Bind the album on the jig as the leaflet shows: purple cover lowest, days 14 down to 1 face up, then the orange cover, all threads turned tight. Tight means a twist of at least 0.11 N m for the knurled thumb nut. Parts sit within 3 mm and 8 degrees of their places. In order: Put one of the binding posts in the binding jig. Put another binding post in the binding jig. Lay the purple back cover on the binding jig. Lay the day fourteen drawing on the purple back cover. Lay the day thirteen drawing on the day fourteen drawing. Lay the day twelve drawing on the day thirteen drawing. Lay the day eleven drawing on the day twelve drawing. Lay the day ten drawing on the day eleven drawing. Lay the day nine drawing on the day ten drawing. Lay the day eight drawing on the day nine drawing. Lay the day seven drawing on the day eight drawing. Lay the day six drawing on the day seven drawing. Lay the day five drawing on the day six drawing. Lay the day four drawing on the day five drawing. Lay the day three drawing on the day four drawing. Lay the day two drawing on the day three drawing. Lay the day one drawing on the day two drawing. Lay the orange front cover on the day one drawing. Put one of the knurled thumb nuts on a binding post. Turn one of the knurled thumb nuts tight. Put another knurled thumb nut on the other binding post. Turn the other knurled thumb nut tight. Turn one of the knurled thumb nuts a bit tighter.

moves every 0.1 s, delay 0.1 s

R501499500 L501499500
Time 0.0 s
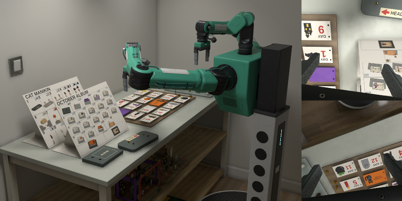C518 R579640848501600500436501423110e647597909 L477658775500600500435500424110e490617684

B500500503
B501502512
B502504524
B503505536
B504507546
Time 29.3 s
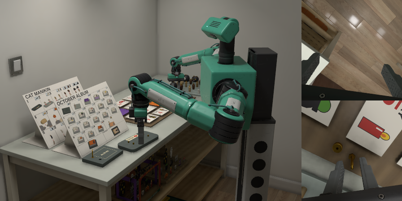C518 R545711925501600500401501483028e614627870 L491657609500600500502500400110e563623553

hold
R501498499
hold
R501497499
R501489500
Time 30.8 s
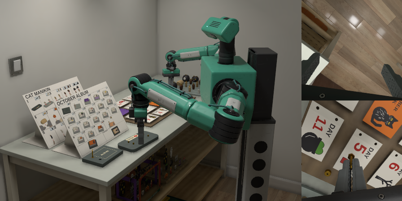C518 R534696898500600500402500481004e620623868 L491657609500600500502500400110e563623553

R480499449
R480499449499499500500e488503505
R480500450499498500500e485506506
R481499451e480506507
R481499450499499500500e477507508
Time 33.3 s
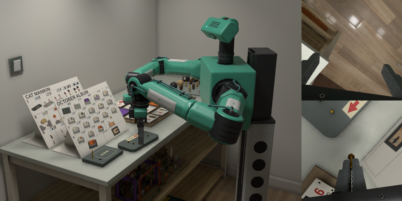C518 R476697756500600501406501467004e509644840 L491658609500600500502500400110e563623553

R481500451499498500500
R481499452
R480499451500499501500
R480499451500498501500
R481500451
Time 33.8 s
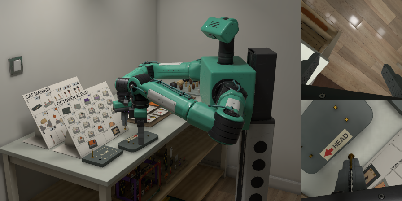C518 R465697728501600501406501465004e492646813 L491658609500600500502500400110e563623553

R481500452499499501500
R481499452499498501500
R480499452
R480499452499499501500
R480499452499498501500
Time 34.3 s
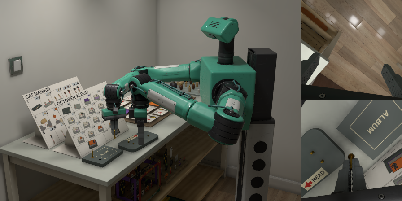C518 R455697703501600501407501462004e486645791 L491658609500600500502500400110e563623553

R480499453
R481499455
R484502461499499501500
R487507470499498501500
R491514481
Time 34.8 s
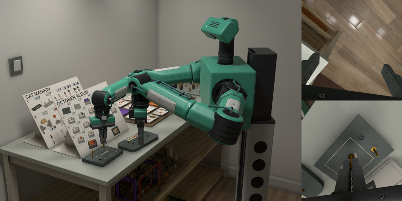C518 R444698676501600500408501460004e486643757 L491658609500600500502500400110e563623553

R495519490
R498516497
R500509501500500500500
R500504502
hold
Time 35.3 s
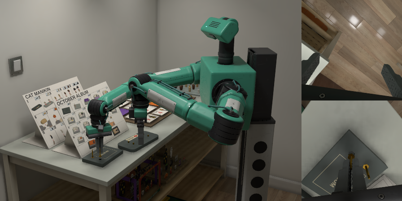C518 R442706671500600500409500459004e487647753 L491658609500600500502500400110e563623553

hold
hold
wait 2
R501499503
hold
hold
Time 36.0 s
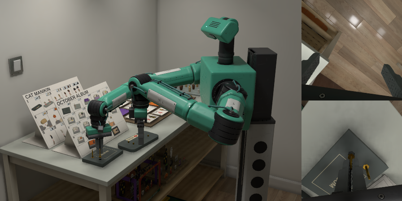C518 R441706672500600500409500459004e487647753 L491658609500600500502500400110e563623553

hold
R502502500
R502504500
R501504501
R501503502
R501502502
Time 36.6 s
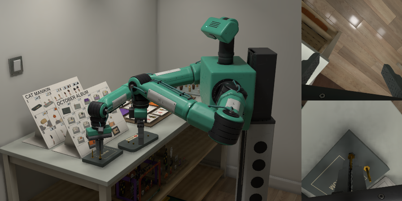C518 R442708671500600500409500459004e487648753 L491658609500600500502500400110e563623553

R501502502
R501502501
R501503501
hold
hold
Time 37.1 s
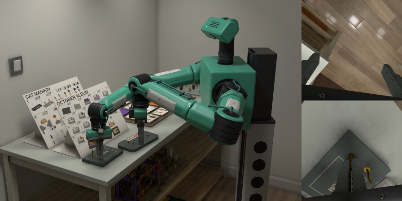C518 R442710672500600500409500459004e487649753 L491658609500600500502500400110e563623553

hold
R501498501500500500514
hold
hold
hold
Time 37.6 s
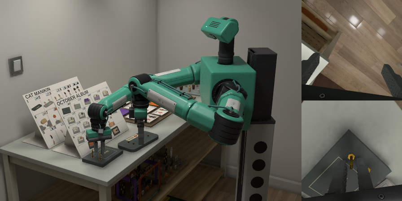C518 R442710672500600500409500459018e487649753 L491658609500600500502500400110e563623553

R501494501
R502484501
R505479508500501500540
R511481521500502500540
R516487534500504500540
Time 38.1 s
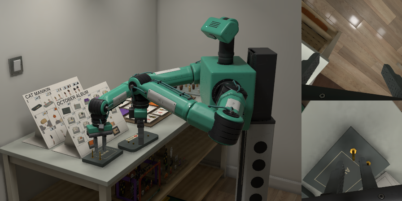C518 R444703676500600500408500460047e486645759 L491658609500600500502500400110e563623553

R520494543500506500540
R522499547500506500525
R523501548500506499500
R524500549500507499500
R524500549500507499500
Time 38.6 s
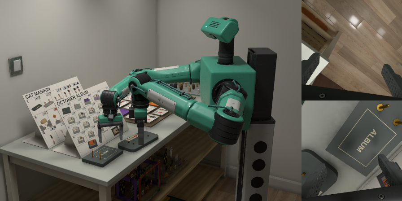C518 R454702698500600500405500470091e485647783 L491658609500600500502500400110e563623553

R524501549500507499500
R523501549500507499500
R523500549500506500500
R523500550500506500500
R523501549500507499500
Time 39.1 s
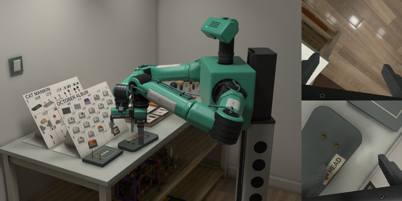C518 R466702725499600500402499482091e492648812 L491658609500600500502500400110e563623553

R524501549501507499500
R524501549501507499500
R523501549500507499500
R523501550500506500500
R523500550500506500500
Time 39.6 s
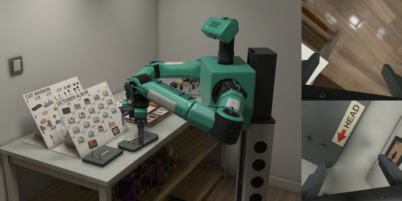C518 R480703754499600500400499496091e511648842 L491658609500600500502500400110e563623553

R523500549500507499500
R523501548500507499500
R523501548501506500500
R523500548501506500500
R523500549500508500500
